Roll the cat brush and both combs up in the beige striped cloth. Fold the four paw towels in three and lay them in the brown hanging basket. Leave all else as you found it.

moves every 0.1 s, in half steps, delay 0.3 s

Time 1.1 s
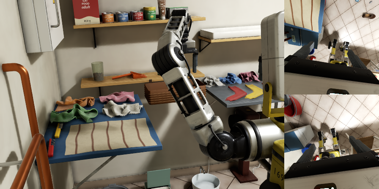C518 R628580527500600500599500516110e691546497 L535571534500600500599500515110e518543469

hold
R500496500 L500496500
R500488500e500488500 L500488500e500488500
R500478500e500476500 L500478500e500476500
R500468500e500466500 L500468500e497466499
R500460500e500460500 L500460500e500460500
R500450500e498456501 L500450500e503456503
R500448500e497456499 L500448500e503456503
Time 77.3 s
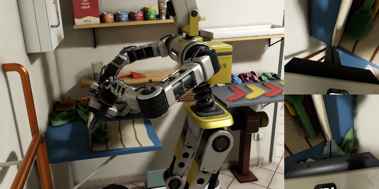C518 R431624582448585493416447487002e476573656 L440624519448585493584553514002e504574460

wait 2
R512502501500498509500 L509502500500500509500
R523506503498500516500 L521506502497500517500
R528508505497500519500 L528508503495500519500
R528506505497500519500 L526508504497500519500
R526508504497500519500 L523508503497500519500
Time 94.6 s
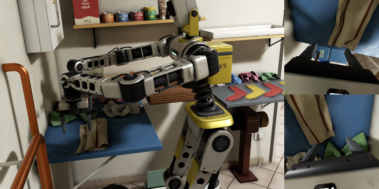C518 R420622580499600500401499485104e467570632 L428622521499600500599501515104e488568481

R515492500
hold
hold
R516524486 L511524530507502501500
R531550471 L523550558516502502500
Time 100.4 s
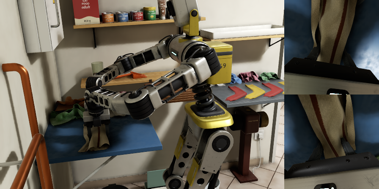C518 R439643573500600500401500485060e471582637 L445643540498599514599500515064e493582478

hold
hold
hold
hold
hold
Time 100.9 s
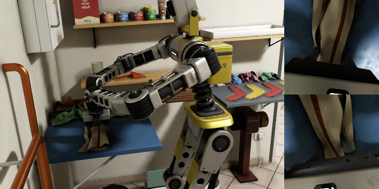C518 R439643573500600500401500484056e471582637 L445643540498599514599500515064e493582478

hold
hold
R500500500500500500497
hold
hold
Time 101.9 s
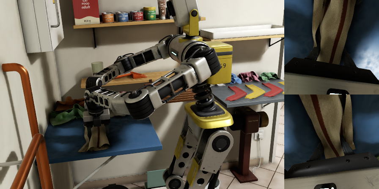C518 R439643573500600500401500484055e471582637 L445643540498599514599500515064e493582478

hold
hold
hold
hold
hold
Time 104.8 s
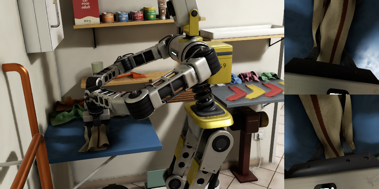C518 R439643573500600500401500484054e471582637 L445643540498599514599500515064e493582478

R494478501 L494476501
R491474500 L491474500
R491472500 L490472498
R490472498 L490472498
R490474498 L489472500
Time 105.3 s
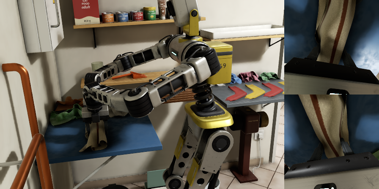C518 R438638573500600500401500484054e471580637 L443637540498599514599500515064e493580478

R488474499 L488472499
R489472500 L488472499
R491474500 L491474500
R495484498 L496484500
hold
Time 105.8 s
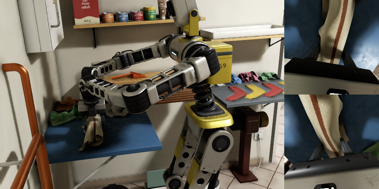C518 R435630572500600500401500485054e469576636 L440629539498599514599500515064e491576479

hold
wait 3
R496508500 L495508498
R491516500 L490516498
R488520499 L488520499
R488520499 L488520499
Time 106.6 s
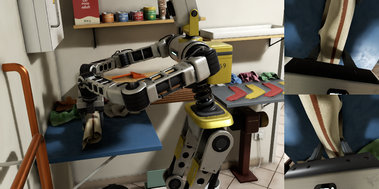C518 R434628572500600500401500485054e469575635 L439627539498599514599500515064e490575479

R488520499 L488520499
R488520499 L488520499
R484516498 L484516498
R479512498 L479512496
R477510497 L477510497
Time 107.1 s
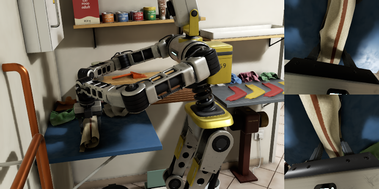C518 R431633572500600500401500485054e469576633 L436633539498599514599500515064e490577482

R479510496 L479510496
R477510497 L479508496
R477510497498500501497 L477508497
R477510497 L475510498
R479510496501500502500 L477510497
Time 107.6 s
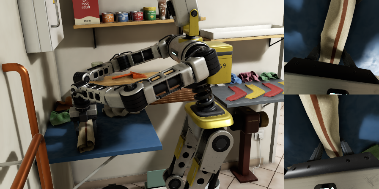C518 R425637571500600500401500484054e469577629 L431636538498599514599499515064e489578485

R476510495 L476508495499500503500
R474508496500500504500 L474506496500500504500
R473506499498500505500 L472506497499500507500
R473506499498500505500 L472508497
R472506497500500504500 L472508497500500504500
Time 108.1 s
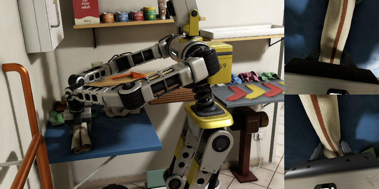C518 R419639570499600500401500485053e468578623 L424639537497599514599500515064e487578491

R473508494501500506500 L474506496501500506500
R473504494500500509500 L474502496500500509500
R474500496500500509500 L472500497498500510500
R472498497499500512500 L472498497498498510500
R472498497499500512500 L474500496499498512500
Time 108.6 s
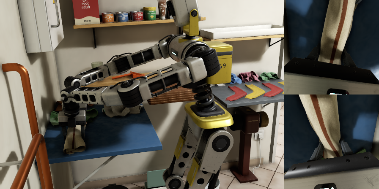C518 R412641569494600499401494484053e468577618 L417641536492599513599506515064e486578496

R473500499499500512500 L474500496499500512500
R474498496499500512500e497490493 L474500496499500512500
R474498496499500512500 L475498498499500512500
R476496495499500512500 L477496497499500512500
R479498496498500510500 L477496497498500510500
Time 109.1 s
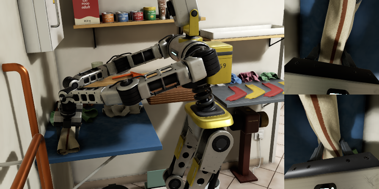C518 R404641568485599498402484484053e468577615 L410641535483598512598516515064e485577499

R477498497498500510500 L477496497498500510500
R478498499499500512500 L477498497499500512500
R479496496499500512500 L479498496500500511500
L488498499501500506500
R496500500 L496498500
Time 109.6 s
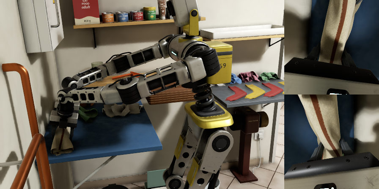C518 R397640567474596496405473485053e468576613 L403640534472595510595527515064e484577502

hold
L500500500
hold
R500500500500500500508 L500500500500500500507
hold
hold
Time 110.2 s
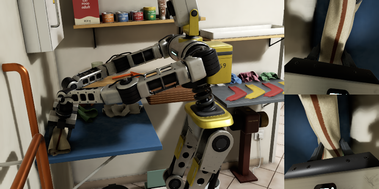C518 R396640567471596496406471485053e468576612 L401640534469595510594529515064e484577502

hold
R500500500500500500507 L500500500500500500507
hold
R500498500500500500507 L500500500500500500507
hold
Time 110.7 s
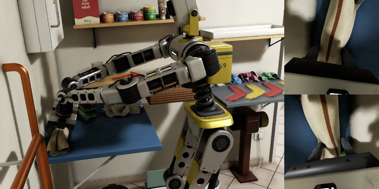C518 R396640567471596496406471485068e468576612 L401640534469595510594529515078e484577502

R502496499 L502496499
R507482501 L506480499e497484479
R510466502500500500504 L512464497500500500504e498480466
R512456503 L515458494
R513456501 L515458494
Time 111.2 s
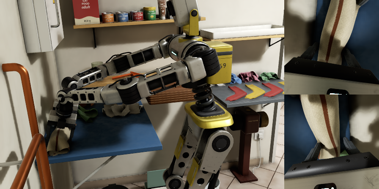C518 R396639567471596496406471485075e468575613 L401639534469595510594529515085e484577502

R513458501 L513456494
R516458506499500498495 L517458495499500498491
R527456527501500493500 L532458484496500491500
R540458550502500486493 L545458469493498484483
R545458561503500481500 L554460463491498480500
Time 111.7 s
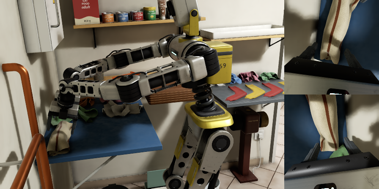C518 R399628567471596496406471485078e467572620 L405628533469595510594529515089e485572492

R545460563502500479494 L556460464490498478490
R547460562502500479500 L556460464490498478500
R544462559503500481500e510478552 L551462467491498480500
R527476536501500488500 L532476477494498487500
R510492513
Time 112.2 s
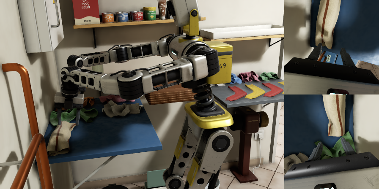C518 R412616583486599498402486485061e468567637 L420615524486599502598514515060e487565482

R500502500501500497500
hold
R500500500
R504498505500500500497 L504500505500500500497
R523494527 L526494524
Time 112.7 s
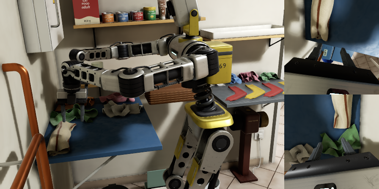C518 R415613588492600499402492485061e468564641 L424612521491600499598509515060e488563480

R542488551501500497500 L547488543499500498500e503494492
R553486566 L557486554
R553486566501500497497 L557486556500500496497
R553486566500500496500 L557486554
R552486564500500496500 L557486554500500496500
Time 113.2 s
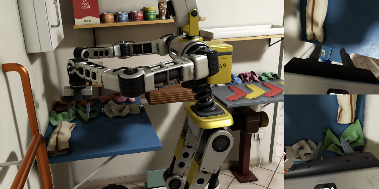C518 R421611595492600499402492484058e471564648 L430611527492600499598508515057e488563479

R553486566500500496500 L559486555
R555486565500500496496 L559486555500500496496
R554486564 L557486554
R552486564500500496500 L557486556501500497500e492494521
R553486566 L557484556503500497500e490492526
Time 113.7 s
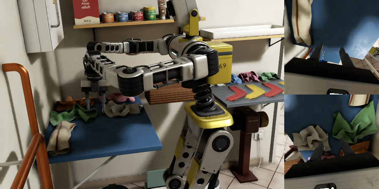C518 R435607613495600499401495485050e482564667 L446607542495600499599506515050e487563481

R552486564501500497496 L557484554500500496497e490490526
R552486564500500496500 L557486554500500496500e489476529
R552484564500500496500 L557486554e490472531
R552484564501500497500 L558486553501500497500e490484537
R549488561501500497500 L555486550500500496500e491494539
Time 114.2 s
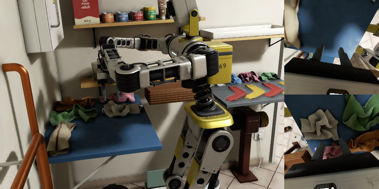C518 R450603631497600500401497484047e498561682 L462603556498600500599502516047e485562488

R531494536 L533492531e494496527
R510498513501500497500 L509498511500500500497
hold
hold
hold
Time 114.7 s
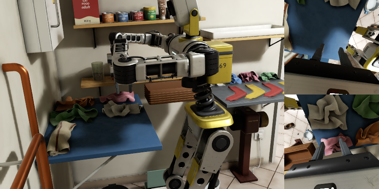C518 R461600644499600500401499485047e515557691 L474600568500600500599500516047e482557497

hold
L500500500
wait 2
R499500498
L499500498 B500500498
R497500497 B500500496
R497500497500498500500 L500500496 B500500493
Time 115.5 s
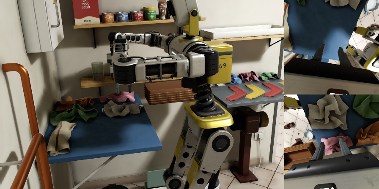C518 R461600644500600500401500485047e515557691 L474600568500600500599500516044e482557497

R496500495 L499500494500498500500 B500500491
R494500492500498500500 L500500491 B500500489
R491500489500496500500 L500500491500496500500 B500500487
R489500485500496500500 L500500489500494500500 B500500485
R486500484500496500500 L500500485 B500500484
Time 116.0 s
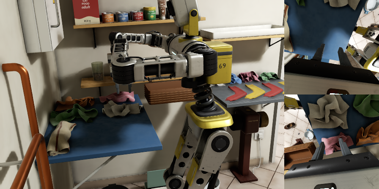C518 R462600645500600500401500486047e516557691 L474600569499600500599501514044e481557498

R485500480500494500500 L501500482500496500500 B500500482
R481500478500494500500 L500500480500494500500 B500500481
R481500476500494500500 L500500480499492498500 B500500480
R480500474500492500500 L498500477499492498500 B500500478
R480500474500492500500 L498500477500492500500 B500500477
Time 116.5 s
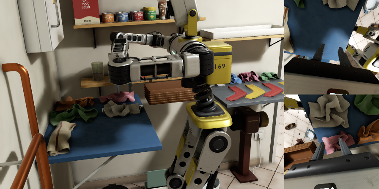C518 R463600647500600500401501487047e518558692 L474600570499600500599501512044e478558499

R477500473500492500500 L500500476500492500500 B500500477
R476500471500490500500e465496485 L499500474500492500500 B500500477
R475500467501490502500 L499500472500490500500 B500500476
R475498467501492502500 L499500472500490500500 B500500476
R476500469500492500500 L499500472500490500500 B500500476
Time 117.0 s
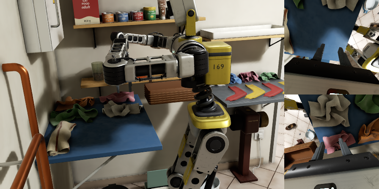C518 R464600648501600500401501488047e519560691 L474600571500600500599500512044e473558500

R474500470500490500500 L500500471500490500500 B500500477
R473500468500490500500 L500500471500492500500 B500500477
R476500469500490500500 L499500472500492500500 B500500478
R476502471498492501500 L499500474500490500500 B500500479
R476500471498492501500 L500500476500492500500 B500500480
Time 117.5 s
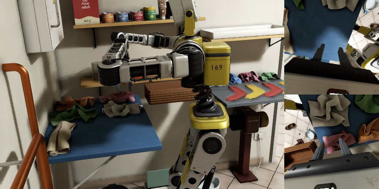C518 R464600648500600501401500488047e520560691 L474600571500600500599500512044e468559500

R476500471500492500500 L500500476500492500500 B500500482
R477500473500492500500 L500500476500492500500 B500500484
R480500474500492500500 L498500477499492498500 B500500485
R483500477500494500500 L499500478499494498500 B500500486
R485500480500494500500 L499500483500494500500 B500500489
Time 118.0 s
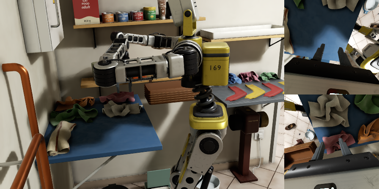C518 R463600647500600500401500488047e521560689 L474600571500600500599500512044e464559500

R486500482500494500500 L500500485 B500500491
R486500484 L499500487500496500500 B500500493
R490500487501496502500 L500500489500496500500 B500500495
R491500491 L500500491500496500500
R494500492500498500500 L499500494
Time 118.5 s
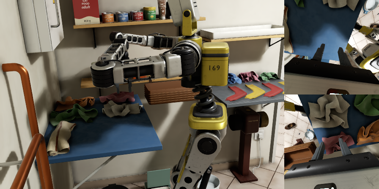C518 R462600646501600500401501486047e520561687 L474600569500600500599500513044e462560499

R495500493 L499500494500498500500
R497500497500498500500
R497500499
R499500498
hold
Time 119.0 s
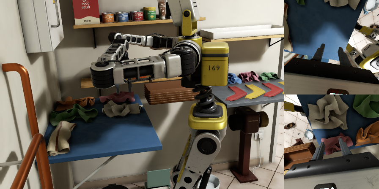C518 R461600644500600500401500485047e518561685 L474600568500600500599500516044e462560498

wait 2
R510508509500490500497 L508512523500516500500
R520516520500480500495 L514524546500530500497
R525522526500476500500 L519530557500536500500
R524522524500476500500 L518530555500536500500
R523520523500476500500 L517530554500536500500
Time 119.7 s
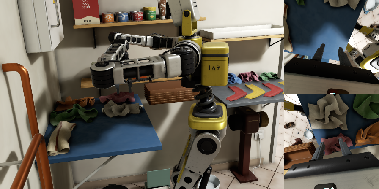C518 R462601644500600500402500481044e519561686 L474601569500600500599500511044e462560499

R523518523500476500496 L518530555500538500496
R523520523500476500500 L518530555500538500500
R523520523500476500500 L518530555500536500500
R523520523499474498500 L517530554503536501500
R523520523499476498496 L517530554503536501497
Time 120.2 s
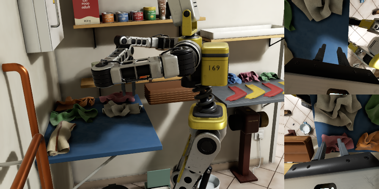C518 R469607652500600500409500458038e529563691 L479610586500600499596500473037e461565519

R523520523500476500500 L517528554500536500500
R523520523500476500500 L518528555500536500500
R523518523500476500500 L518528555500536500500
R522518521500478500500 L515528550500534500500
R515512513500486500500 L510518533503520501500
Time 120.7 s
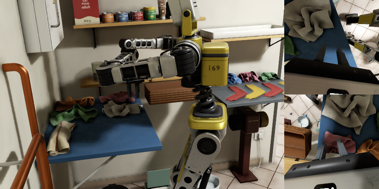C518 R475612658500600500422500438034e538564695 L484618601500600499582500442034e463568534

L503506512503506501497
hold
L499498498500500500500
hold
hold
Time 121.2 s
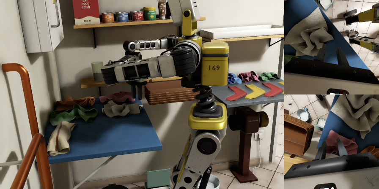C518 R479615661500600500430500428034e542565696 L487623610500600500569500428031e465570541

hold
L498524510500502500500
L495548519500506500500
L493558523500508500500
L494556520500506500500
L495548513e509516511
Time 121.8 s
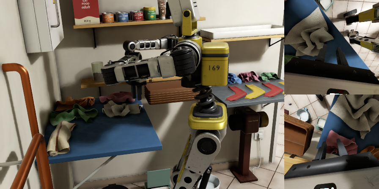C518 R479615661500600500430500428034e542565696 L487624610500600500569500427031e466571541

L498540505e506514504
L500536500e504514500
L502534499
L500524500
L500514500
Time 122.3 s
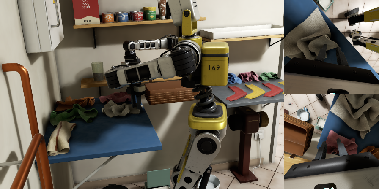C518 R478615661500600500430500428034e542564696 L485638614500600500566500425031e469576544

L499512498
L499512498
L499512498
hold
hold
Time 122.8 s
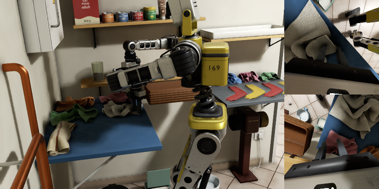C518 R479615661500600500430500428034e542564696 L485643615500600500565501424031e469579544

L497510499497500499497
L497510499497500499492
L497512499
L499510498497500499497
L498510501
L499510498497500499495
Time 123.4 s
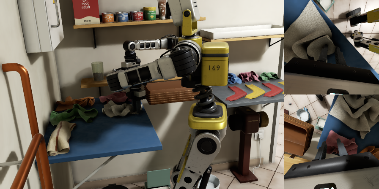C518 R479615661500600500430500428034e542565696 L485644615499600501565501424023e469579544

L497510499
L499510498497500499496
L499510498
L499510498497500497495
L498510501
